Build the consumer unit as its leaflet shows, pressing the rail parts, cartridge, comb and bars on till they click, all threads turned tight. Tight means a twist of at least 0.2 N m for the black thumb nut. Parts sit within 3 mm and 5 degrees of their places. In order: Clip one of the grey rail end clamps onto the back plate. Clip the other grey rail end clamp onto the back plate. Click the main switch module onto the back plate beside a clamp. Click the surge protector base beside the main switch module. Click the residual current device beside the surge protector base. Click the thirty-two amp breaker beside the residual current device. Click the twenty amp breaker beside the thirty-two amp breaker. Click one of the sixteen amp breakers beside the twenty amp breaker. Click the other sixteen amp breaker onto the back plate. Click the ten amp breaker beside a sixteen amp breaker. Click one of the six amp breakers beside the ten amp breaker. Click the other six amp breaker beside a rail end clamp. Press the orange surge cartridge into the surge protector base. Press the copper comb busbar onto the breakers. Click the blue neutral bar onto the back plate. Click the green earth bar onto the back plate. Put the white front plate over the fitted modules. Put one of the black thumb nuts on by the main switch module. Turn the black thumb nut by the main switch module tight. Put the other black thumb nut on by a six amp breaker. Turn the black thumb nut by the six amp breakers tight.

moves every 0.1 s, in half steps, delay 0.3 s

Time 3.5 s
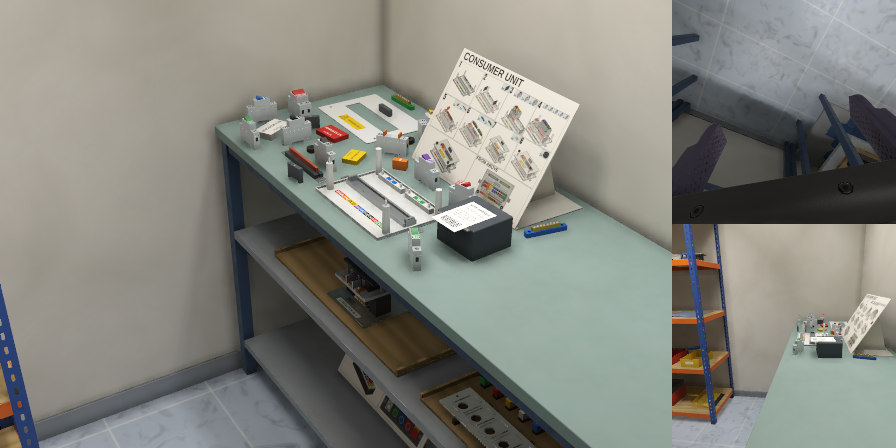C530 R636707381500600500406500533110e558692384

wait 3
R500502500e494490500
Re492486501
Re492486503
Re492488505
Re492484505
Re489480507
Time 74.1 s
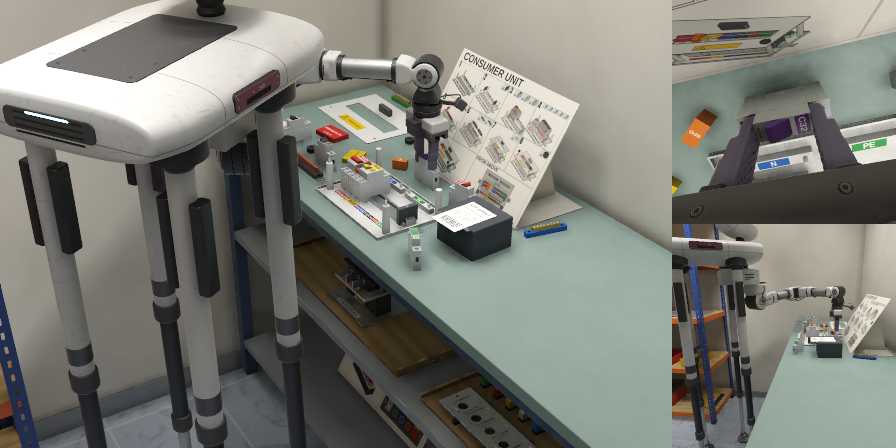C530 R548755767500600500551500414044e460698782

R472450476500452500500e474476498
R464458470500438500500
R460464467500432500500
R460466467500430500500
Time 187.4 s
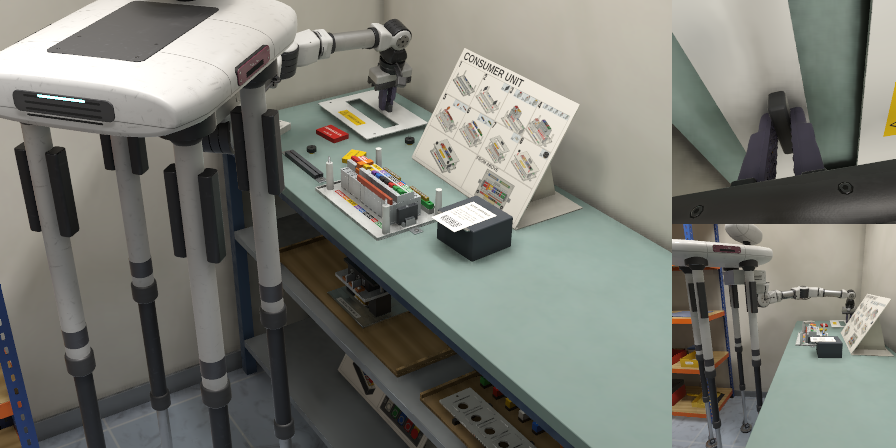C530 R525762870487597522414500450013e461699803

R472468412
R472470410
R472472408498498502500
R472474408e450476497
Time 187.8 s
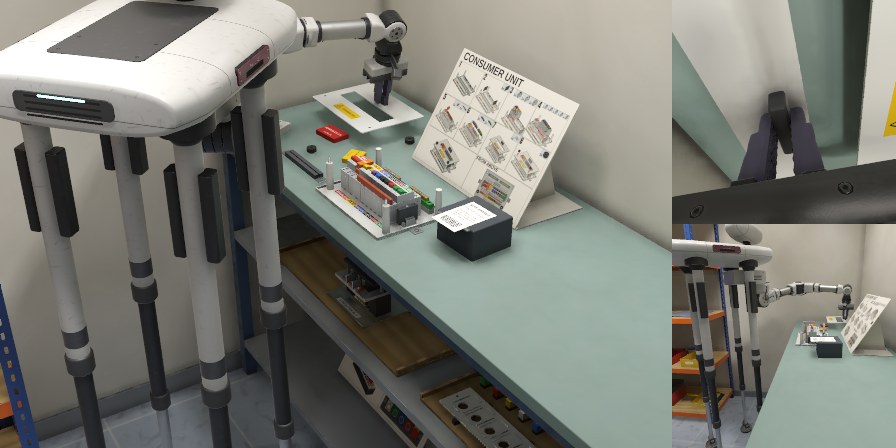C530 R522752858488597523414501450013e450691805

R474474408
R474474408
R474474408
R472474408
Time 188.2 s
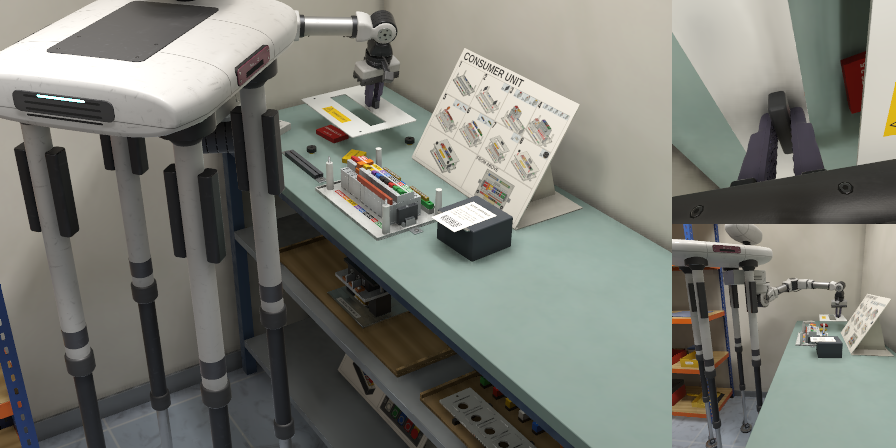C530 R516746839487597523414501449013e437684804

R476474408
R480476406498498502500
R486478405
R492478405
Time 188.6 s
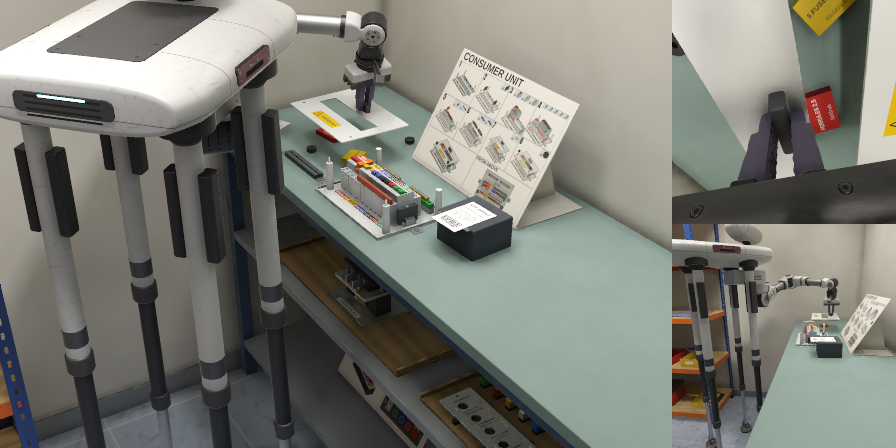C530 R510741820487597523414501449013e428678802

R502480404
R510484402
R520488403e542490499
R526490406e558518508
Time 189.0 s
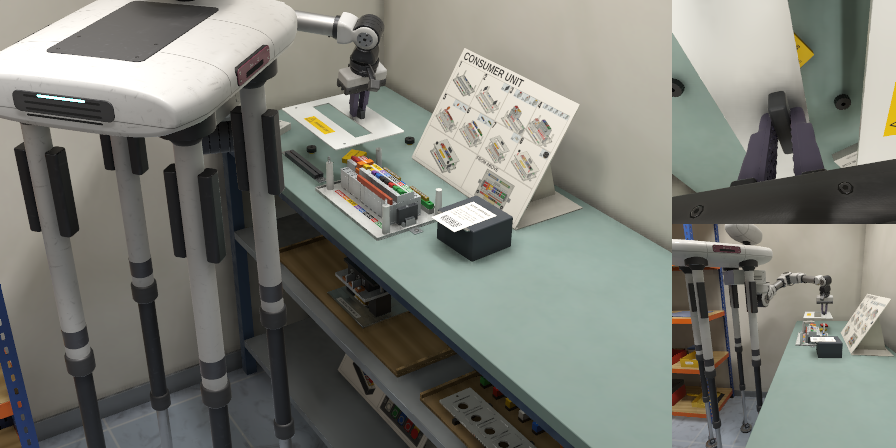C530 R507736800487596523414500448013e426672800

R536492408e572522509
R542494413
R548498415500498500500
R550500415
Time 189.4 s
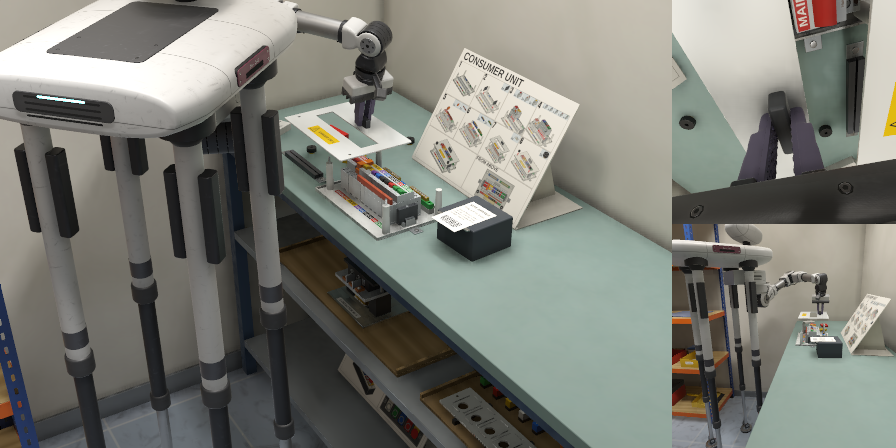C530 R512734780487597523414500448013e434671800

R552502417
R551506419
R543516433
R531524450498500500500
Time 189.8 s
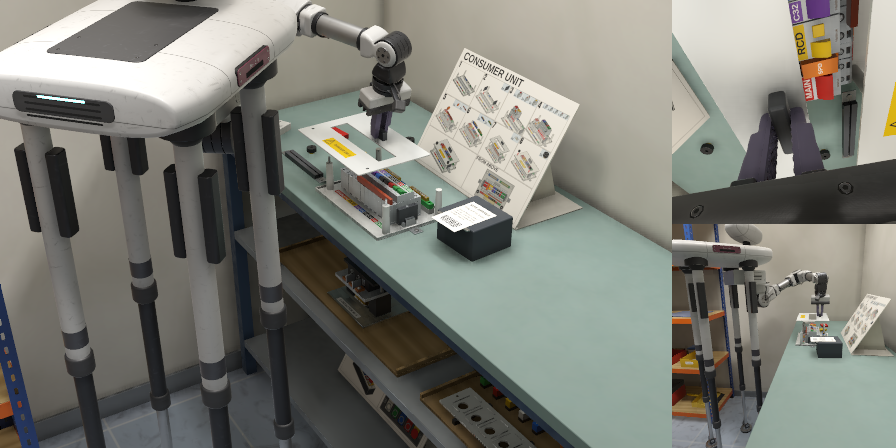C530 R522733762487596523415501447013e452671798

R516530473
R507528490
R500522500
R500512500
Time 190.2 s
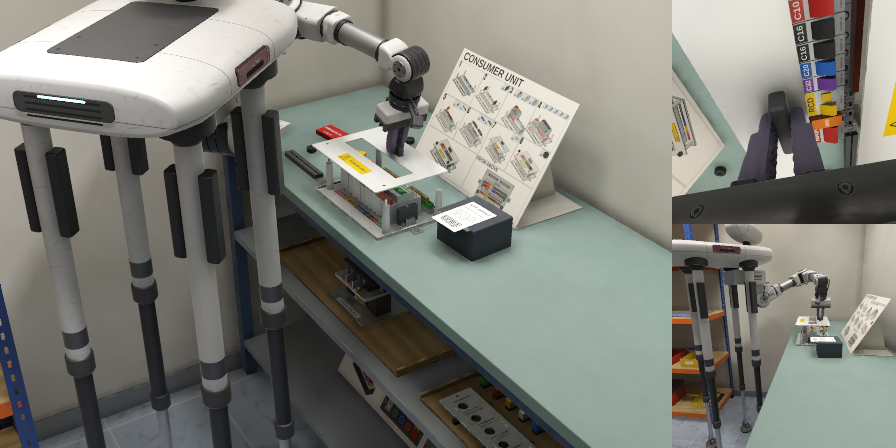C530 R530737749486597522415500447013e468671793

hold
R500500500
hold
hold
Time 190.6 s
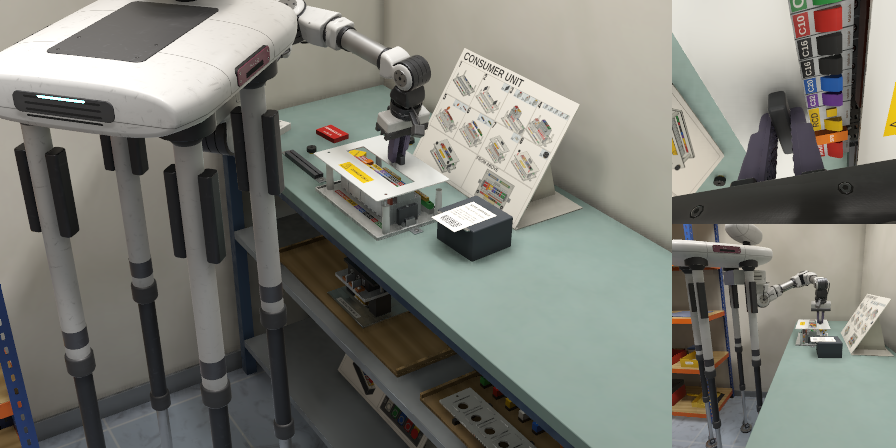C530 R530741748487597522415500447013e470673793

R500504500
R500508500
R500512500
R500512500
R500512500
R500510500
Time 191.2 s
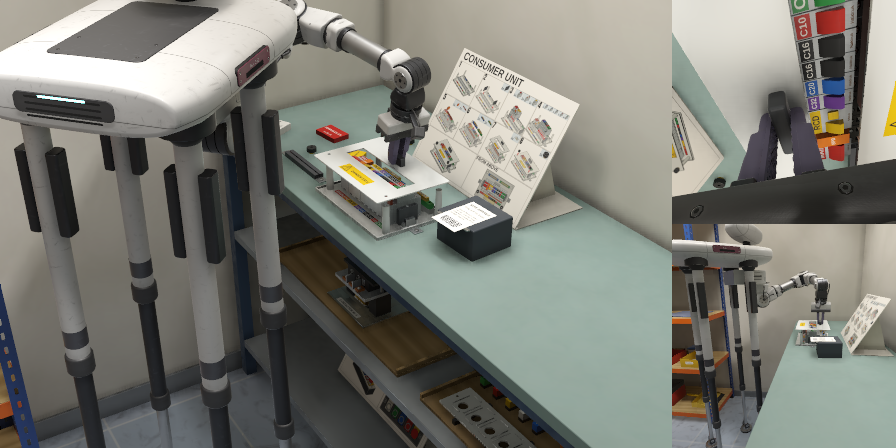C530 R530743748487597522415500447013e470674793

hold
hold
hold
R500504498
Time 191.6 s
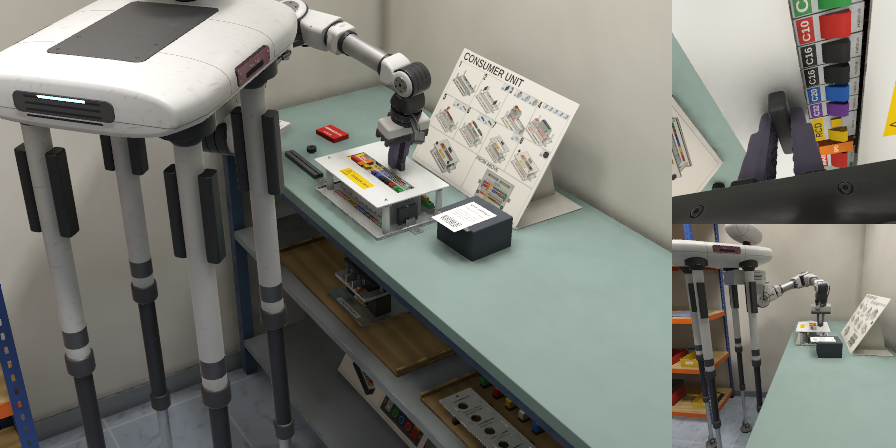C530 R530745748487597522415500447013e471675794

R500510500
R500510500
R500508500
hold
hold
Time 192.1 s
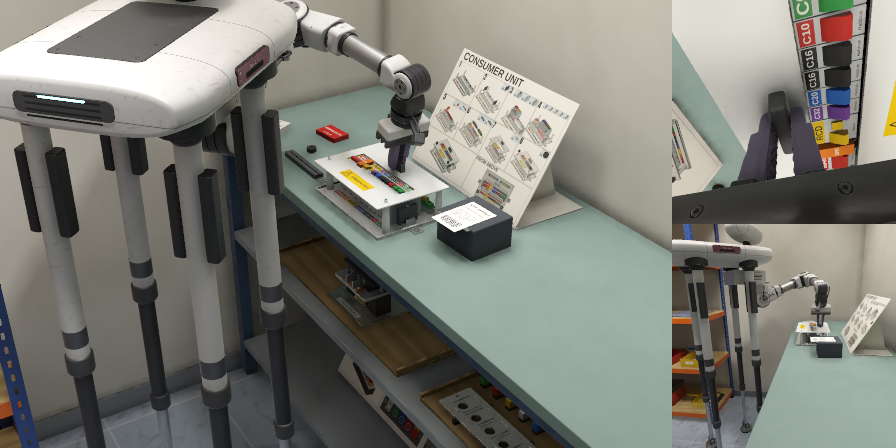C530 R530747748487597522415500447013e471675794

R498502500
hold
hold
R500502500
R500502500500500500513
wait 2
R500502500
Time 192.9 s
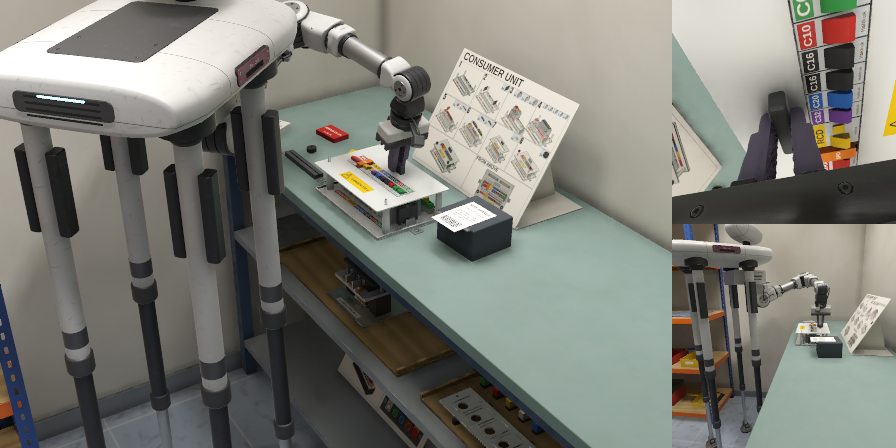C530 R530747748487597522415500448013e471676794

hold
hold
R500478500500500500518
R496456504500498500500
R474454522500484496500
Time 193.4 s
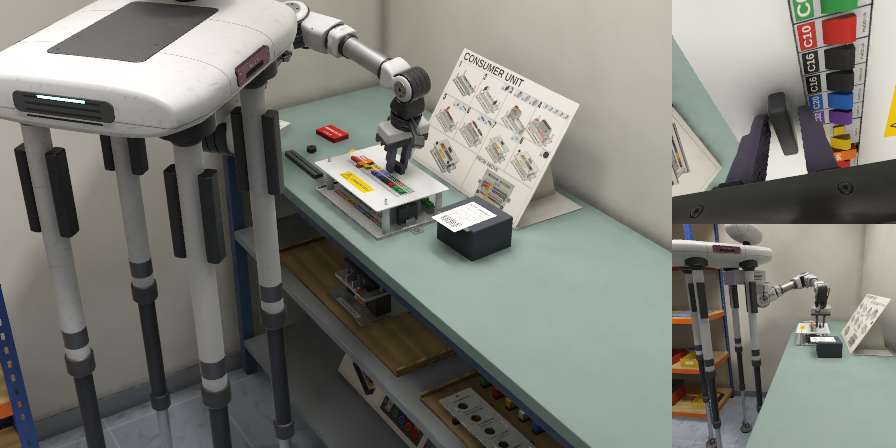C530 R530748748487597522415500448026e471676794

R451468543501468490500
R432484562501452486500e393510537
R421494571499440486500e379534542
R421502575499434484500e368528531
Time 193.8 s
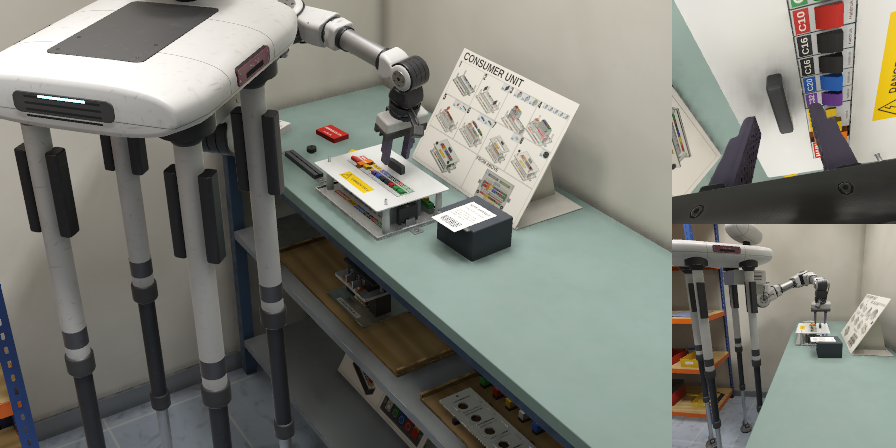C530 R528741750487597522417501444044e467672794

R423504573499432484500e369512513
R427506573497432486500
R433510574497432488500
R435516576497430488500
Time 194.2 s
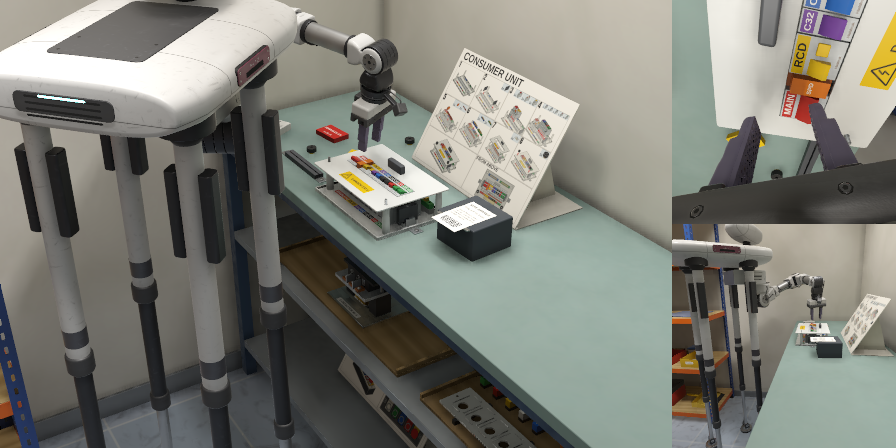C530 R513739764490598516447509415044e442676802

R439520578497430488500
R440522582497430490500
R444526585495432492500
R444532587495434492500
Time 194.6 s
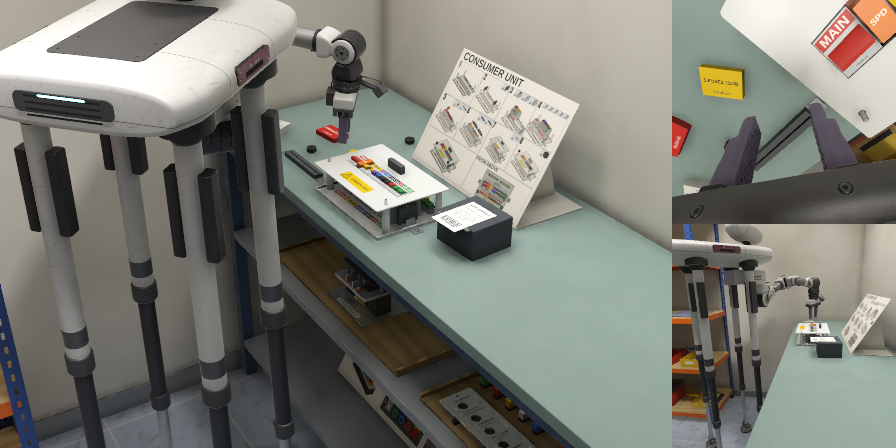C530 R498741780494599510496510401044e416678801

R446536587495436492500
R451538579494444494500
R460538565496456498500
R477540539498474500500
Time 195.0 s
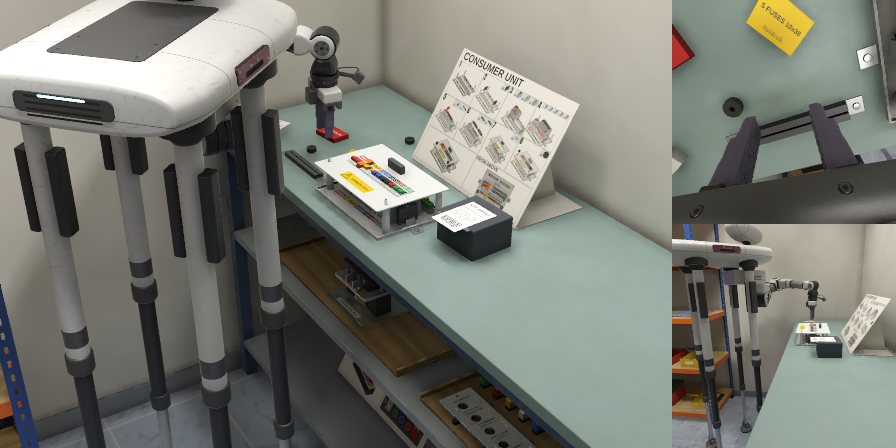C530 R486747798497600504546504411044e397683796

R491540515500490500500e494526502
R498530502
R500518500
hold
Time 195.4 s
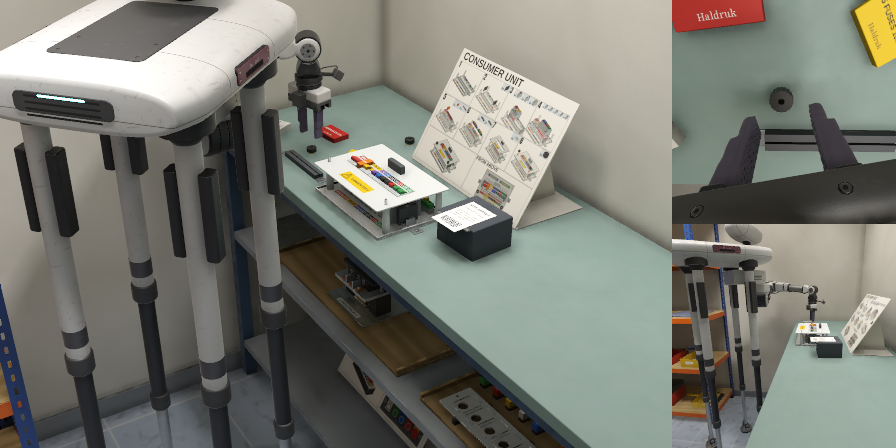C530 R477755811500600500572500431044e390688793

hold
R500500500
hold
R500502500
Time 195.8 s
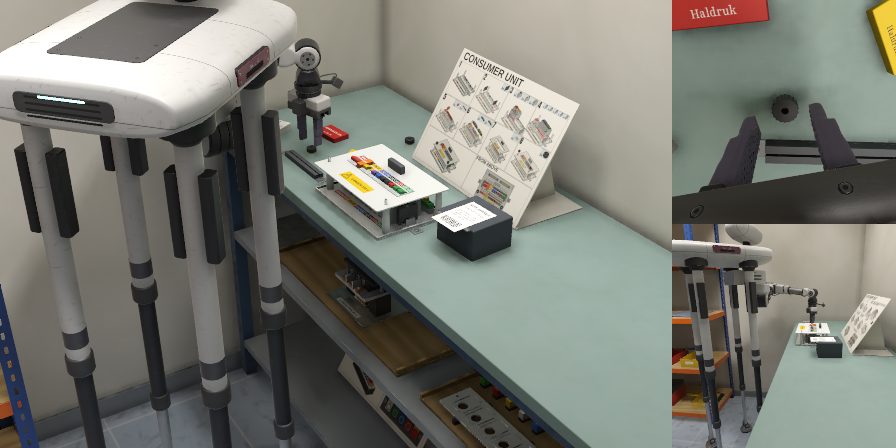C530 R477760811500600500573500431044e390691793

R502514500
R502526500500498500500
R502530500
R500526500500500500470
R500518500
R500510500
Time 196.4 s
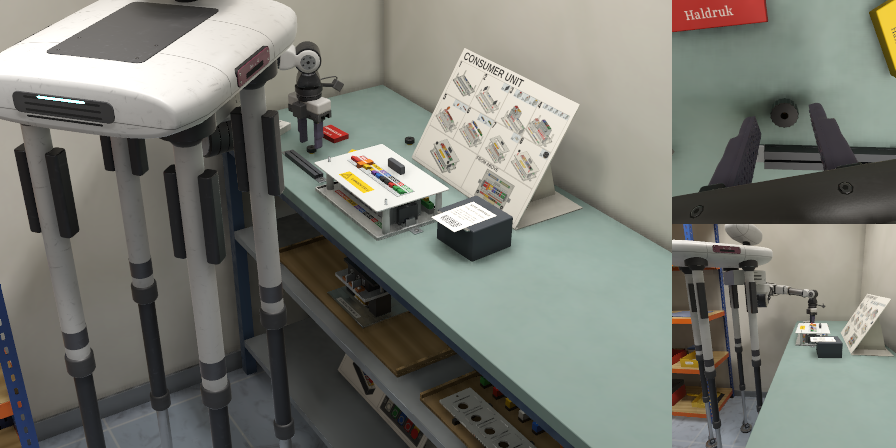C530 R477762811500600500573500432044e390693794

hold
hold
hold
hold
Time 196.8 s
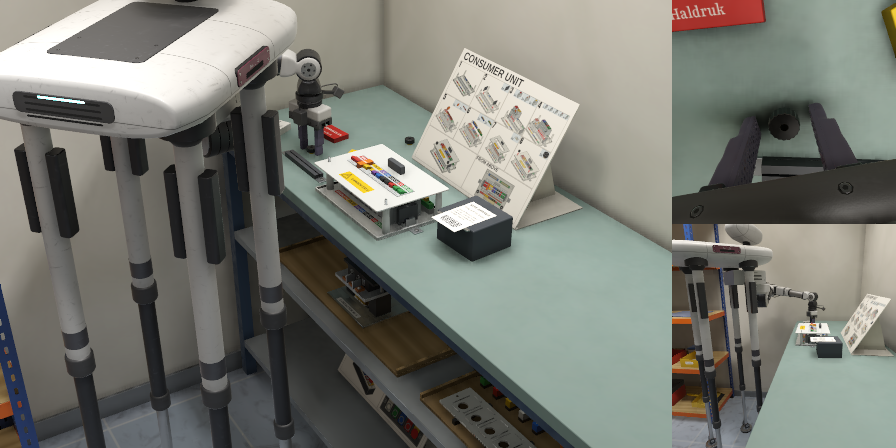C530 R478767811500600500573500431040e390694794

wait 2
R500478500
R500456496500498500500
R506442476500492500500
R513438449500486500500
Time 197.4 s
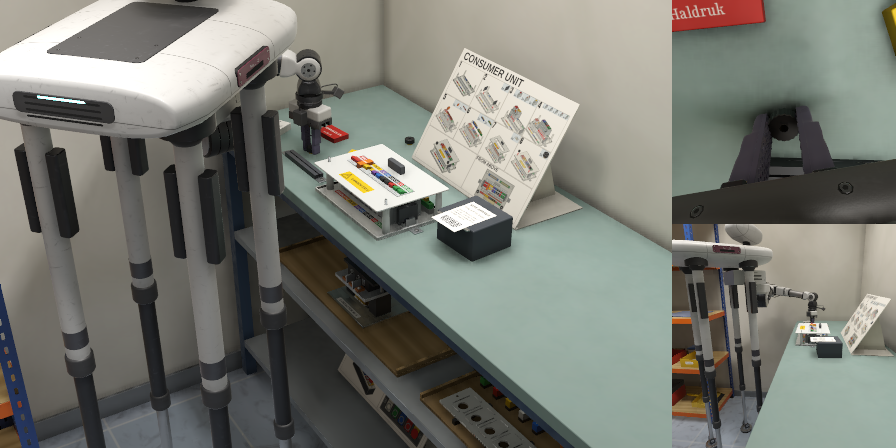C530 R478767811500600500573500432023e390695794

R523440421500478500500
R529444400498470500500
R529448390498466500500
R529450388498464500500
